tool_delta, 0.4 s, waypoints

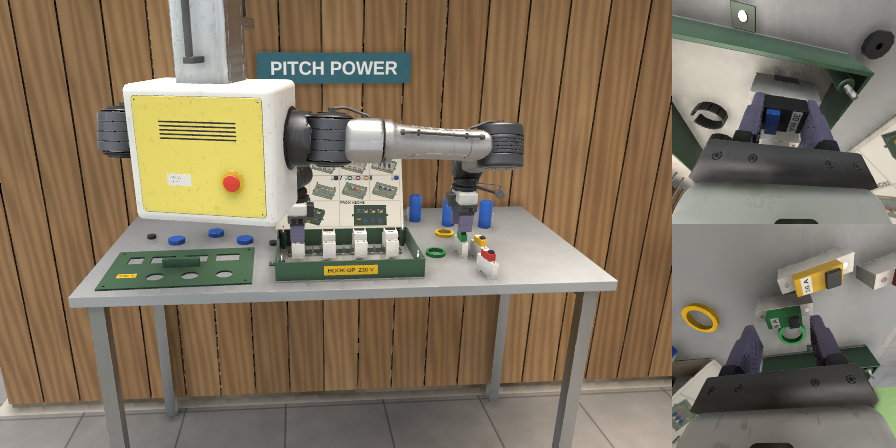R 363 521 1504, 0 100 0, 7 0 -100, 60. L -109 547 1481, 0 100 0, -7 0 100, 45. Base. Camera 614, 0 33 94, 100 0 0

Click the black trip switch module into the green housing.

R499500532500500501500 L500500497500500500515 B500500500
